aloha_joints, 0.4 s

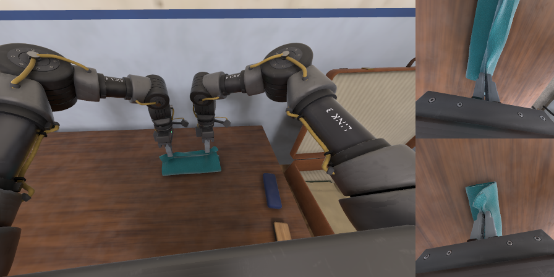R joints 101 -1 -118 76 -69 33 75, 507 -43 222, -28 0 -96, -96 -3 28, 4. L joints 103 11 -121 88 -65 30 77, 501 124 221, -28 -1 -96, -96 -2 28, 4. Torso joints 697. Base. Head -6 49. Camera 128 -7 730, 66 -7 -75, -10 -100 0
[1.805, 0.186, -2.112, 1.533, -1.143, 0.525, 1.344, 0.04, 1.762, -0.014, -2.053, 1.332, -1.210, 0.573, 1.307, 0.04, 0.697, 0.000, 0.000, 0.000, -0.100, 0.851]

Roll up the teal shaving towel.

[1.730, 0.068, -2.225, 1.229, -1.176, 0.736, 1.159, 0.00, 1.691, -0.173, -2.269, 0.960, -1.238, 0.861, 1.048, 0.00, 0.697, 0.000, 0.000, 0.000, -0.099, 0.851]
